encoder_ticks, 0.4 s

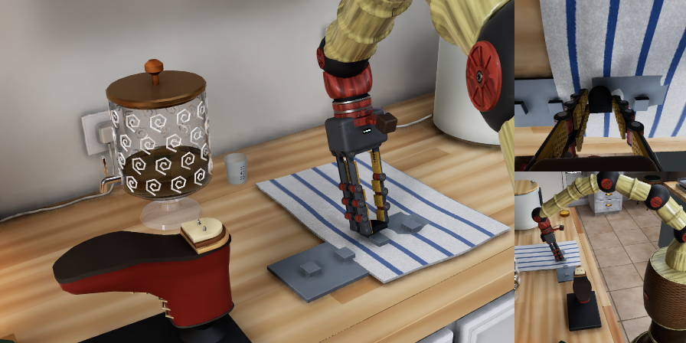R joints 26 47 16 62 -7 69 -22, 629 -330 45, -27 0 -96, -1 -100 0, 36. Torso joints 284. Camera -60 331 589, 76 -48 -43, -55 -83 -5
2345,2578,2231,2756,1965,2835,1794,36,284

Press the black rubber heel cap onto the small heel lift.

2314,2456,2241,2839,1983,2843,1972,23,284
